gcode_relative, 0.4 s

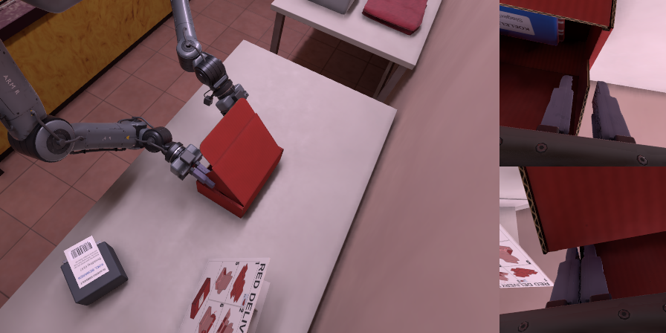R 411 -81 909, 98 -3 -21, 3 100 2, 6. L 398 150 936, 76 0 -65, -1 100 -1, 25. Base. Camera 655 -399 1732, -19 45 -87, 85 53 9

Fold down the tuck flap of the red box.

T1 G91 G1 X0.0 Y0.0 Z0.0 A0.0 B0.0 C0.0 S0.0
T2 G91 G1 X-14.5 Y1.0 Z10.9 A0.3 B0.9 C-0.7 S25.2
